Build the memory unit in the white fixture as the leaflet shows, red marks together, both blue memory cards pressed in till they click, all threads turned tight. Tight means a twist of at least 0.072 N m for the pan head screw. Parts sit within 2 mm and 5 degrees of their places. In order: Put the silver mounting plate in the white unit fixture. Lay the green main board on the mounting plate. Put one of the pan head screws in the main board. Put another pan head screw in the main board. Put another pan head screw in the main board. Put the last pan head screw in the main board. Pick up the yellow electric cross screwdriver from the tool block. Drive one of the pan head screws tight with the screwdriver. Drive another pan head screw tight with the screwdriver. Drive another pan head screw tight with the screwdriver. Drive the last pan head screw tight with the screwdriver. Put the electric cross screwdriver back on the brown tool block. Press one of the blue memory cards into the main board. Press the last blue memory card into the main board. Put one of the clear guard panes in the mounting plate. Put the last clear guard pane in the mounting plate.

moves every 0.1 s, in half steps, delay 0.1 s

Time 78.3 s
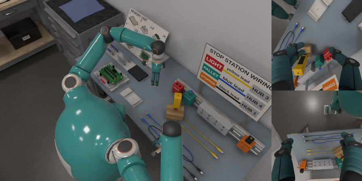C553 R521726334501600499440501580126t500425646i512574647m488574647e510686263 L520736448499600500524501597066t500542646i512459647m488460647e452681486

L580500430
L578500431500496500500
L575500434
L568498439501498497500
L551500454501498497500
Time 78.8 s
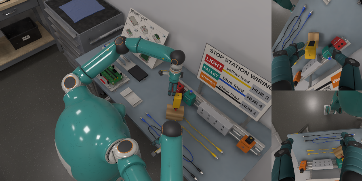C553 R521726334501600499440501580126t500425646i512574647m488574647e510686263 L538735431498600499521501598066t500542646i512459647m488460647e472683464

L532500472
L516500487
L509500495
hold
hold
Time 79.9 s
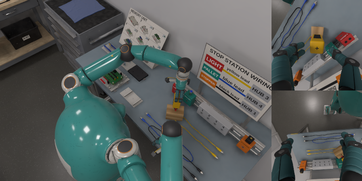C553 R521726334501600500440501580126t500425646i512574647m488574647e510686263 L547742423499600500519501598066t500542646i512459647m488460647e479687455

L501574502
L500566500
L500556500
L500540500
L500526500
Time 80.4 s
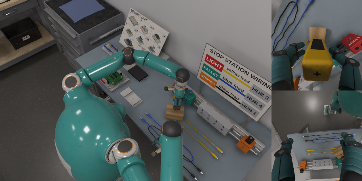C553 R521726334501600500440501580126t500425646i512574647m488574647e510686263 L547760423499600500519501598066t500542646i512459647m488460647e480696458

L500514500
L500508500
hold
hold
hold
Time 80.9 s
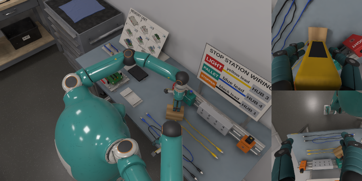C553 R521726334501600500440501580126t500425646i512574647m488574647e510686263 L546764423499600499519501598066t500542646i512459647m488460647e481698458

Lt500495500i500505500m500505500
hold
Lt500495500i500505500m500505500
Lt500495499i500505500m500505500
Lt500495499i500505500m500505500
Lt500495500i500505500m500505500
Lt500495500i500505500m500505500
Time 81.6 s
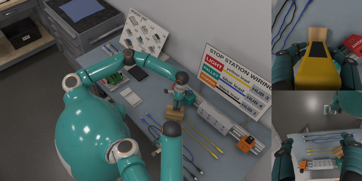C553 R521726334501600500440501580126t500425646i512574647m488574647e510686263 L546764423499600499519501598051t500535645i512466647m488467647e481698458

Lt500495500i500505500m500505500
Lt500495500i500505500m500505500
Lt500495500i500505500m500505500
Lt500501500i500505500m500502500
L500500500t500494499i500505499m500505499
Lt500481494i500513496m500514496
Lt500469487i500521492m500522492
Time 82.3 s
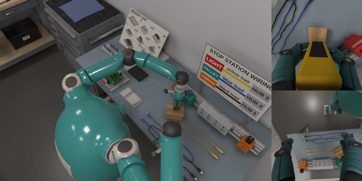C553 R521726334501600500440501580126t500425646i512574647m488574647e510686263 L546764423499600499519501598038t500529646i512474647m488474647e481698458

L500490500t500468485i500524491m500524491
L500470500t500468486i500525491m500525491
L500448500
L500436500
L497430499
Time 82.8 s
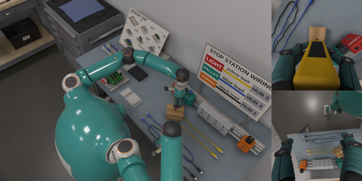C553 R521726334501600500440501580126t500425646i512574647m488574647e510686263 L546757423499600499519501598035t500527645i512474646m488474646e480695458

L498430501
L485438512500502500500
L461452532500504500500
L438470554500506500500
L425486566500508500500e437476585
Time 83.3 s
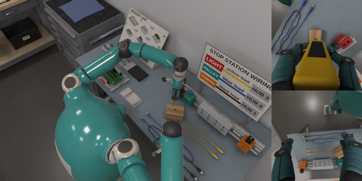C553 R522726334500600500440501580126t500425646i512574647m488574647e510686263 L541742428499600500521500598035t500527645i512474646m488474646e476686461

L420496570498510501500e430484585
L420500570499510503500e426492580
L420500570499510503500e423496573
L418500571501508502500e418498566
L418498571500508500500e414500559
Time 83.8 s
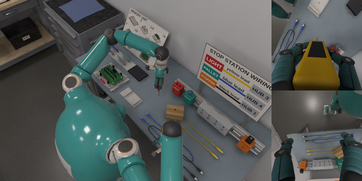C553 R521726334500600500440501580126t500425646i512574647m488574647e510686263 L520741447499600499530501596035t500527645i512474646m488474646e457683483

L420498570500510500500e413502551
L420498570499510503500e410504546
L420500570499510503500e408506540
L420500570501510502500
L420498570500508500500
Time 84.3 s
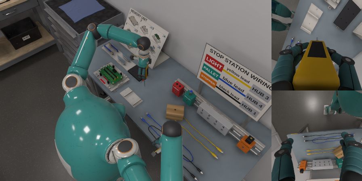C553 R521726334500600500440501580126t500425646i512574647m488574647e510686263 L498741466499600499538501593035t500527645i512474646m488474646e432684497

L420498570500508500500
L420498570501510502500
L420498570501510502500
L420498570500508500500
L422502569500508500500
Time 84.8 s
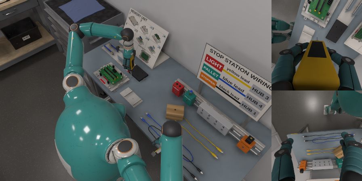C553 R521726334500600500440501580126t500425646i512574647m488574647e510686263 L477741486500600499546501589035t500527645i512474646m488474646e406686502

L425508566501510502500
L438522554501508502500
L457542538
L476548522500502500500
L491542510
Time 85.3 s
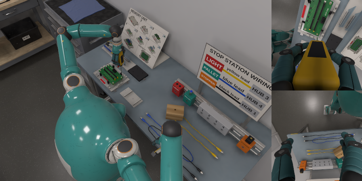C553 R521726334501600500440501580126t500425646i512574647m488574647e510686263 L461748500499600499551501586035t500527645i512474646m488474646e387690500

L496526501
L500512500
L500502500
hold
hold
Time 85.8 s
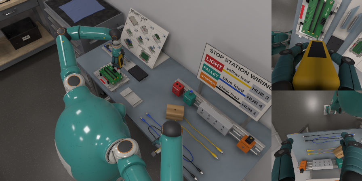C553 R521726334501600500440501580126t500425646i512574647m488574647e510686263 L460753501499600499551501586035t500527645i512474646m488474646e385692500

hold
L500502500
L500512500499500503500
L500516500
L500512500
L500510500
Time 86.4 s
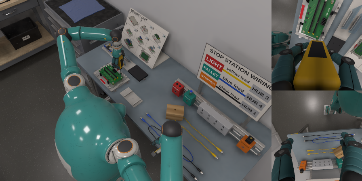C553 R521726334501600500440501580126t500425646i512574647m488574647e510686263 L460756501498600498551502586035t500527645i512474646m488474646e386692501

L500510500
hold
hold
hold
L498508501
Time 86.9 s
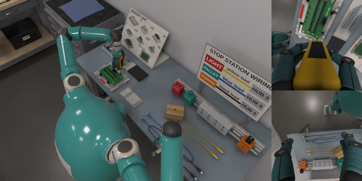C553 R521726334500600499440501580126t500425646i512574647m488574647e510686263 L460756501498600498551502586035t500527645i512474646m488474646e386692501

hold
L498506501
hold
hold
hold
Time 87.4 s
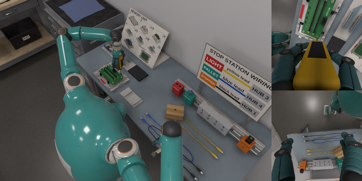C553 R521726334500600500440501580126t500425646i512574647m488574647e510686263 L460756501498600498551502586035t500527645i512474646m488474646e386692501

L498508501
hold
hold
hold
hold
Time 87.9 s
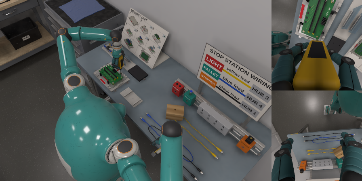C553 R521726334501600500440501580126t500425646i512574647m488574647e510686263 L460756500498600498551502586035t500527645i512474646m488474646e386692501

hold
L499508503
hold
hold
L500508500
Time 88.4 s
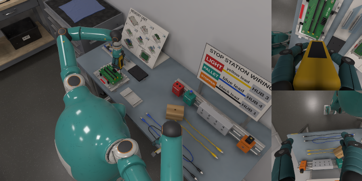C553 R521726334501600500440501580126t500425646i512574647m488574647e510686263 L460756501498600498551502586035t500527645i512474646m488474646e386692501

hold
hold
L498508501
hold
hold
